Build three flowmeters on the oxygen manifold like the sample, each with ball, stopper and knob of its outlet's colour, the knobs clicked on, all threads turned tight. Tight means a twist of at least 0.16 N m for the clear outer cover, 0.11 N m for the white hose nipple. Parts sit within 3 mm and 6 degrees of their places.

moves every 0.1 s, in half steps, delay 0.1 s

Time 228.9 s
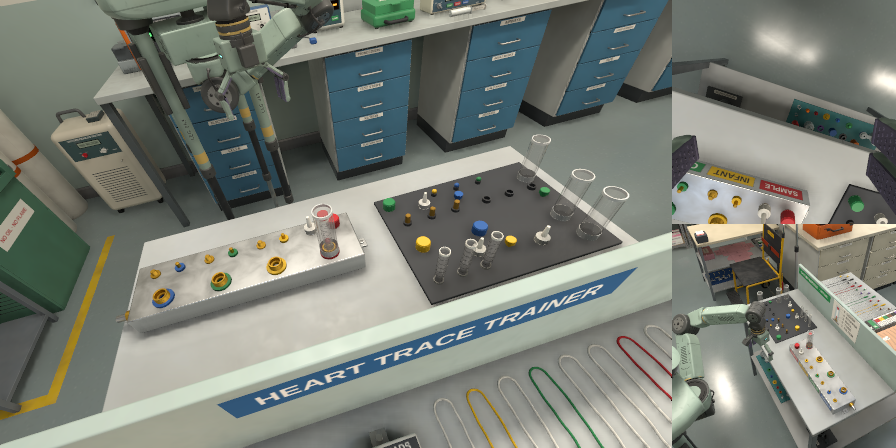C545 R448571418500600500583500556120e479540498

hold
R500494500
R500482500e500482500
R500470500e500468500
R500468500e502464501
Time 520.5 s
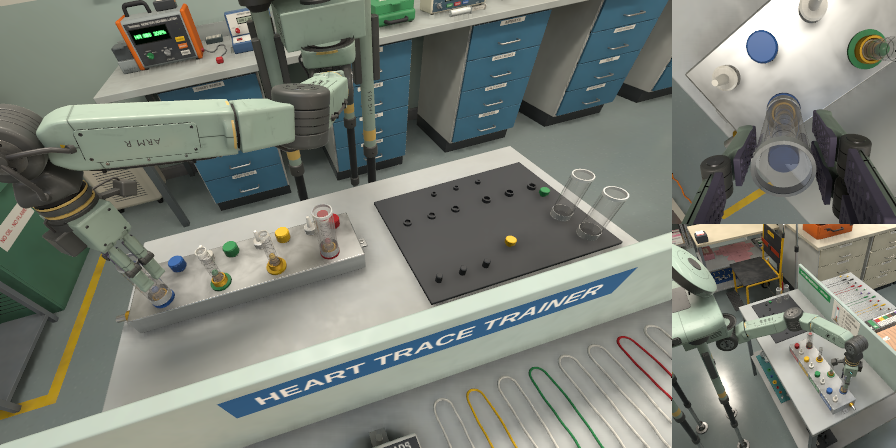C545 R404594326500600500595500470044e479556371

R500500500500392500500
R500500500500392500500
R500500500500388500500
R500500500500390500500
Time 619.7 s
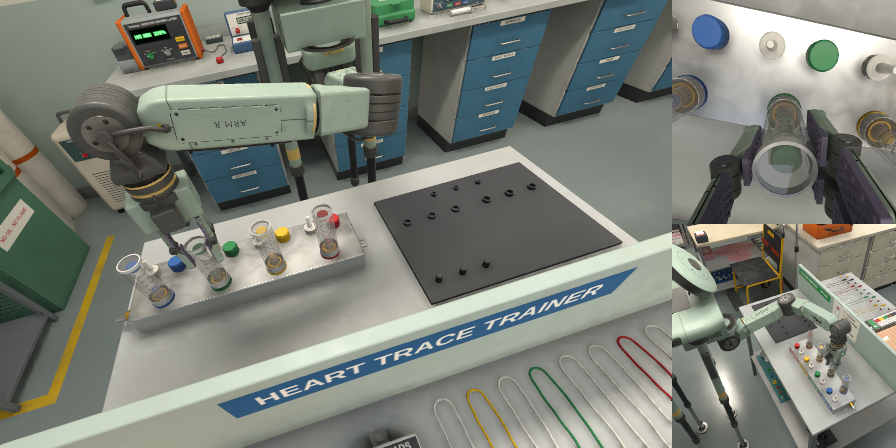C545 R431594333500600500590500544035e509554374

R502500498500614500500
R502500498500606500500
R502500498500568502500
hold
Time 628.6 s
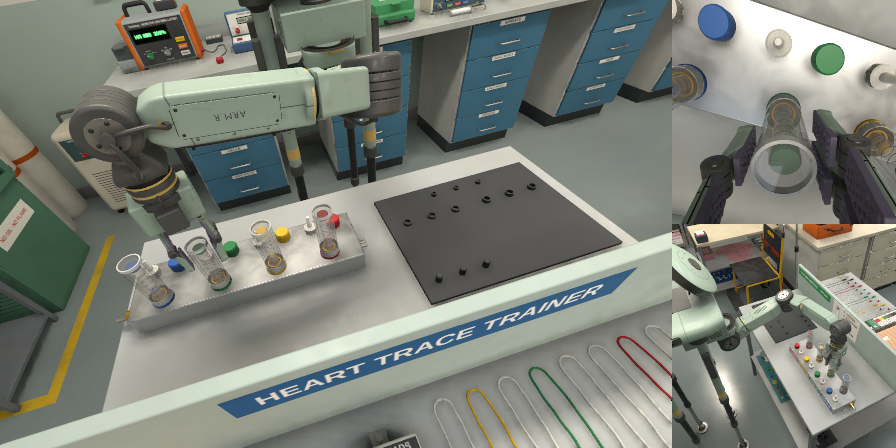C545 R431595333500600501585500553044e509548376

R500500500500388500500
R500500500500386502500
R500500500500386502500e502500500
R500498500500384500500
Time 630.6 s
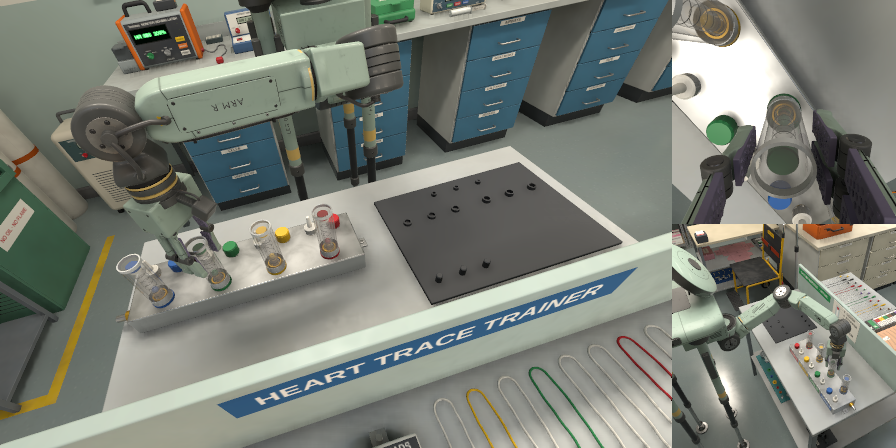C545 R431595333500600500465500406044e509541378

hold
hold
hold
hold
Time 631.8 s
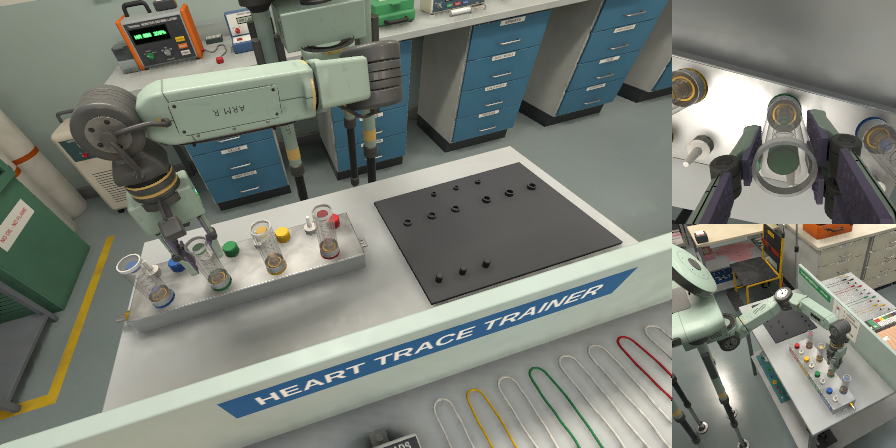C545 R431595333500600500409500459035e509545377

R500502500500608500500
R500502500500610500500
R500502500502608500500
R500502500502608500500
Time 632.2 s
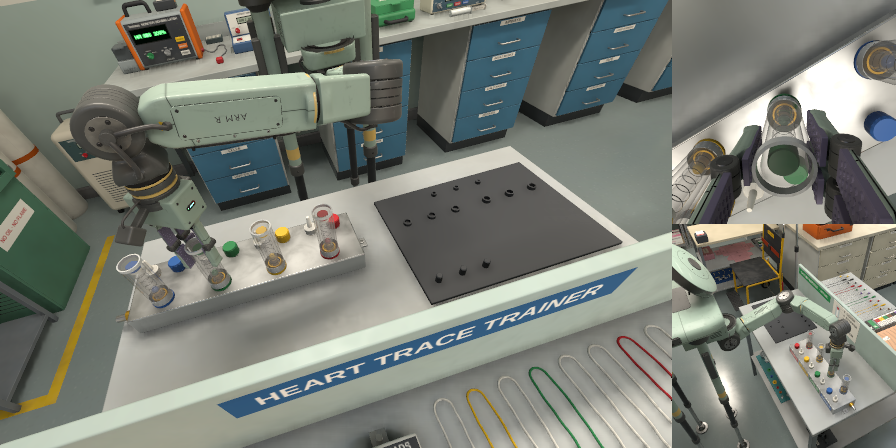C545 R431595333500600500404500527035e509550375

R500502500500610500500
R500502500500610500500
R502502500500608500500e498504498
R502502500500610500500e502494502
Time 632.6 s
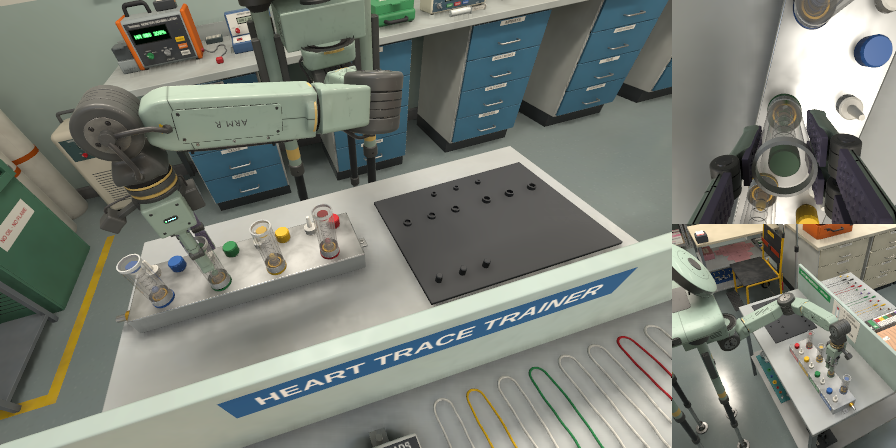C545 R431595333500600500459500591035e509554374

R502502500500608500500
R502502500500610500500
R502502500500610500500
R502502500500610500500e502490502
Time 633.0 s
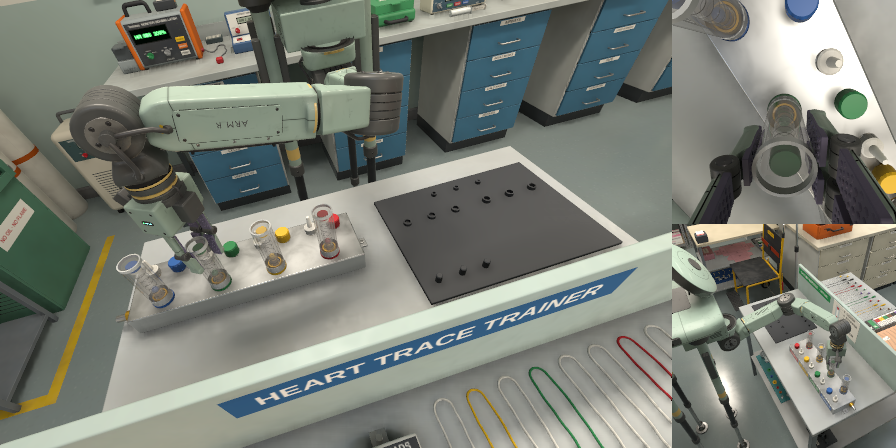C545 R431595333500600500526500597035e509554374

R502502500500610500500
R502502500500608500500
R502502498500608500500
R502502498498608500500e503490505
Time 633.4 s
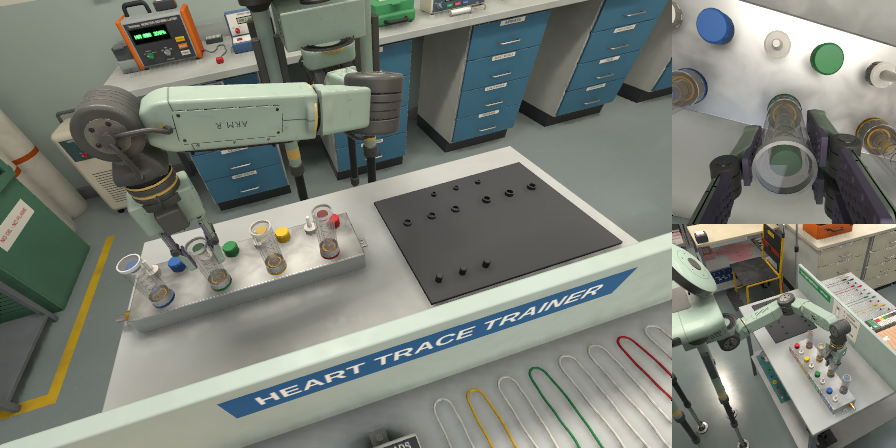C545 R431595333500600500591500541035e509554374

R502502498498588500500
R502502498500570500500
R502502498500558500500
R502502498500556500500
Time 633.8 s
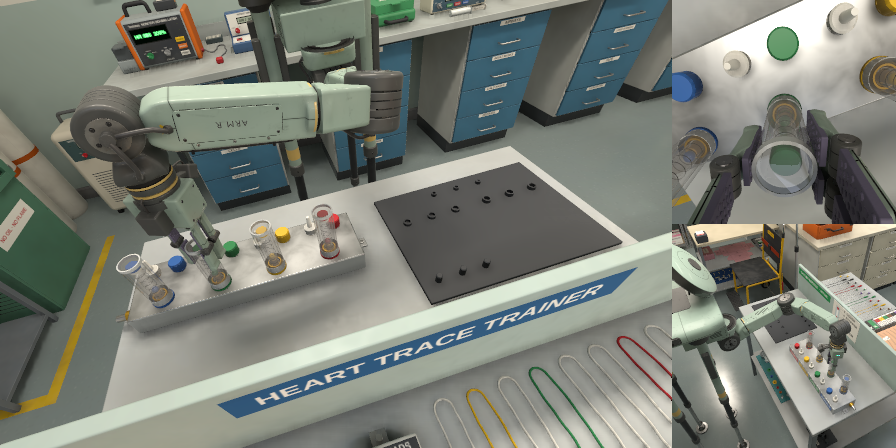C545 R431595333500600501599500483035e509554374

R500500498498556500500
R500500498498556500500
R502500500500536500500
hold
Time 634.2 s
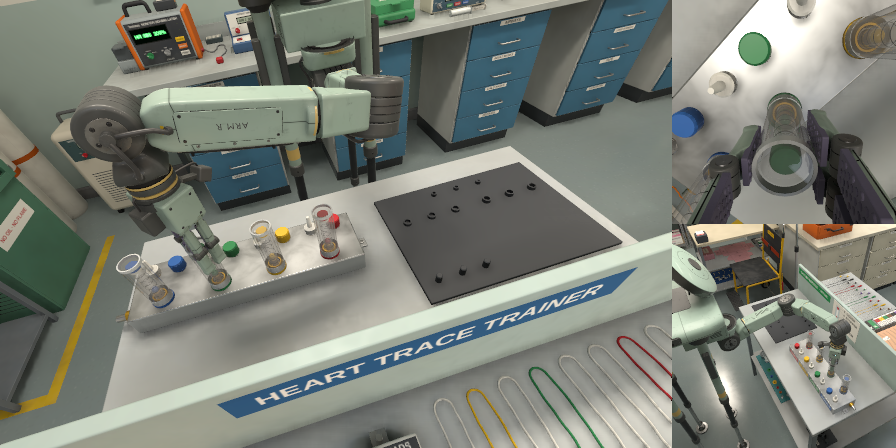C545 R431595333500600500588500452036e509556373

R502500498500504498500
hold
R502500498498502500513
R502500498498500500500
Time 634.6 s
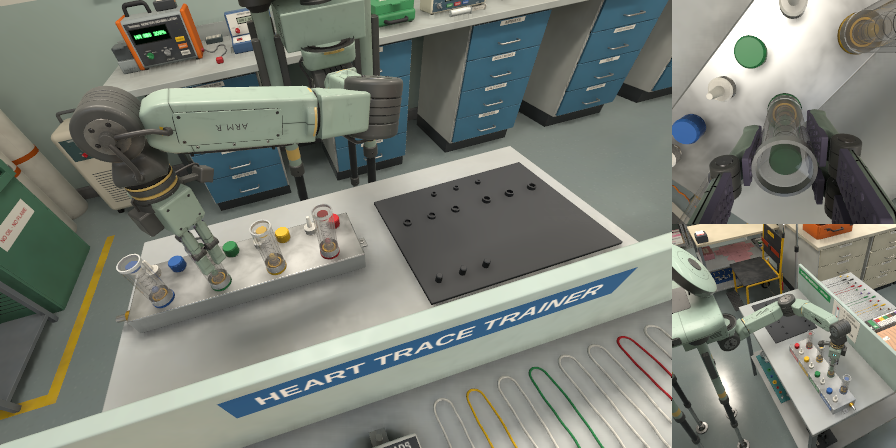C545 R431595333500600501584500446035e509556373

hold
hold
hold
hold
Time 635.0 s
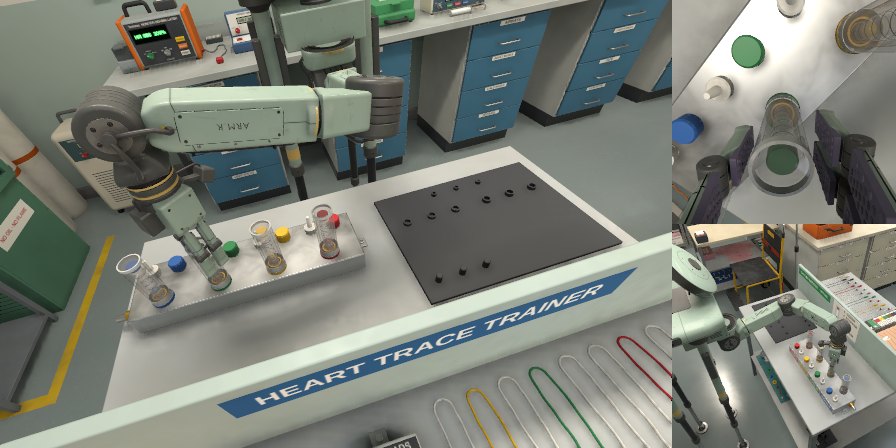C545 R431595333500600500584500446048e509556373

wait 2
R500470502
R500440502
R500420500
R504426501502500500532
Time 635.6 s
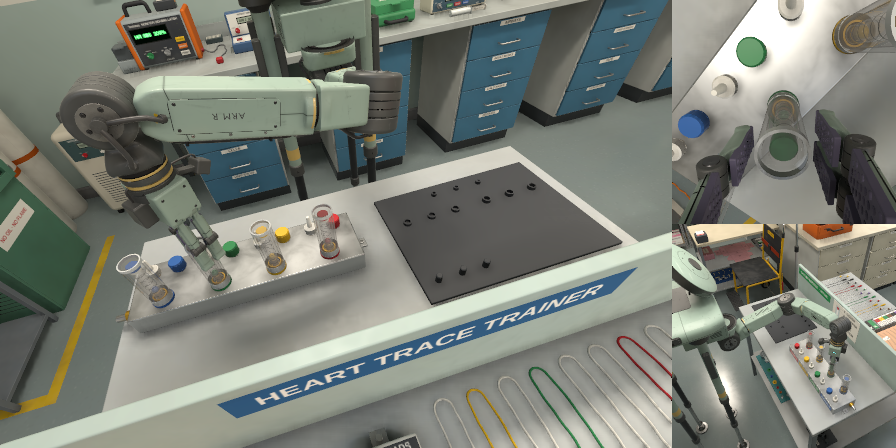C545 R431591333500600500584500446048e508553374

R519432505
R541444512
R566460518
R585472523
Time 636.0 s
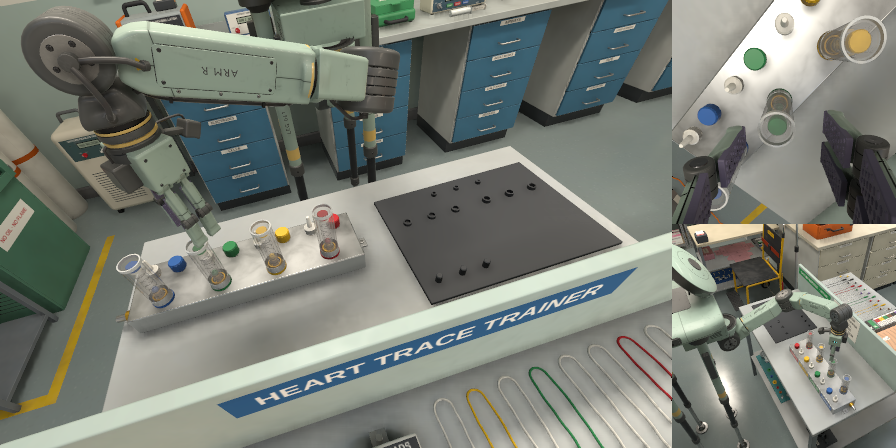C545 R435575334500600500584500446064e508546376

R591484524
R583492523
R552498514
R517500505
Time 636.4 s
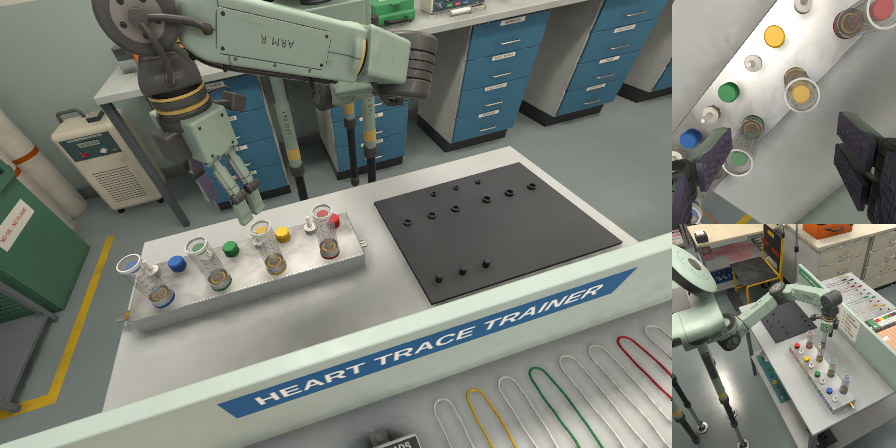C545 R453571339499600500584500446080e524545382

R500502500500500498500
hold
hold
hold
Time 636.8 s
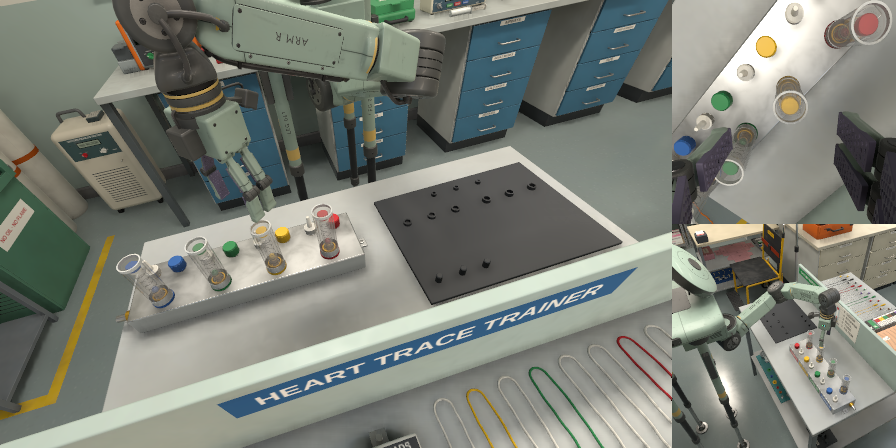C545 R455571340500600500584500446080e526546383

hold
hold
hold
hold
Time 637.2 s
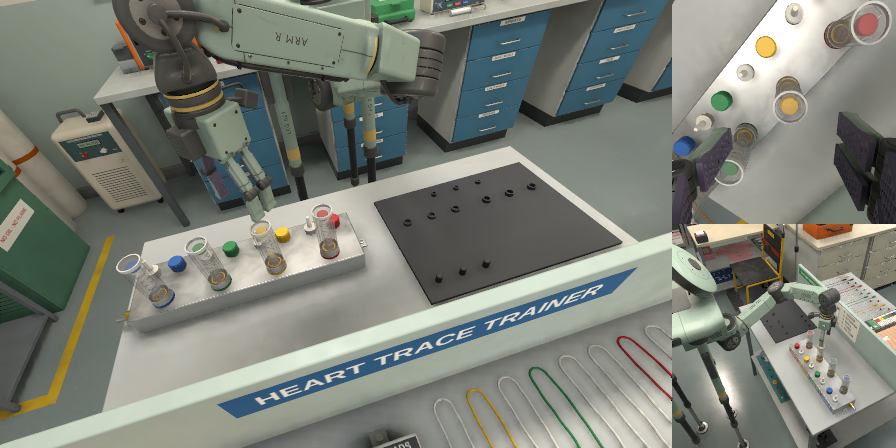C545 R455571340500600500584500446080e526546383

hold
hold
hold
hold
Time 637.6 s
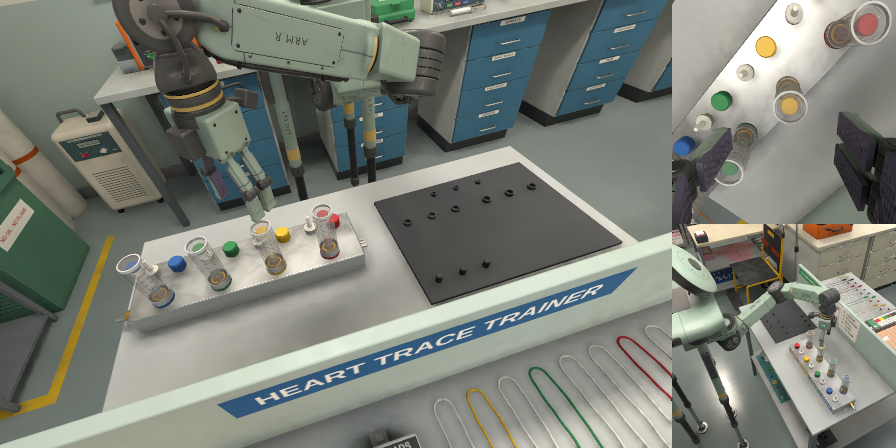C545 R455571340500600500584500446080e526546383

done
